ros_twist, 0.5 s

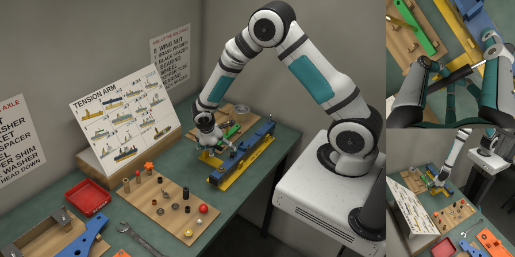R 537 -51 75, 2 -39 -92, 2 92 -39, 12, tips 0 -14 131, 89 -29 145, 8 11 131, -7 12 131, -89 -29 145. Base. Camera -17 802 953, 49 -62 -61, -78 -63 2

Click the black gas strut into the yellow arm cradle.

twist: {linear: {x: 0.000, y: 0.000, z: -0.015}, angular: {x: 0.00, y: 0.00, z: 0.00}}
gripper: {position: 0.000}
thumb: {thumb_x: 0.000, thumb_y: 0.000, thumb_z: 0.000}
index: {index_x: 0.000, index_y: 0.000, index_z: 0.000}
middle: {middle_x: 0.002, middle_y: 0.000, middle_z: 0.002}
ring: {ring_x: 0.000, ring_y: 0.000, ring_z: 0.000}
little: {little_x: 0.000, little_y: 0.000, little_z: 0.000}
cmd_vel: {linear: {x: 0.000, y: 0.000}, angular: {z: 0.000}}
